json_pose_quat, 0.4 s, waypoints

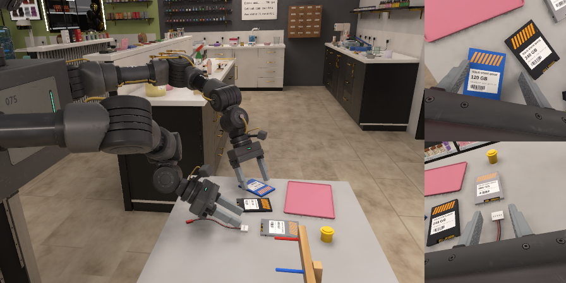R 625 38 41, 87 -2 -50, -2 -100 0, 46. L 666 253 34, 35 -33 -88, -68 -73 0, 86. Camera 688 -707 524, -15 93 -34, 99 15 -3
{"right": {"position": [0.625, 0.038, 0.041], "rotation": [0.007, 0.865, -0.009, 0.502], "gripper": 0.046}, "left": {"position": [0.666, 0.253, 0.034], "rotation": [0.093, 0.902, -0.353, 0.232], "gripper": 0.086}}

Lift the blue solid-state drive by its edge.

{"right": {"position": [0.637, 0.038, 0.018], "rotation": [0.008, 0.865, -0.011, 0.502]}, "left": {"position": [0.678, 0.250, 0.019], "rotation": [0.091, 0.905, -0.346, 0.232]}}
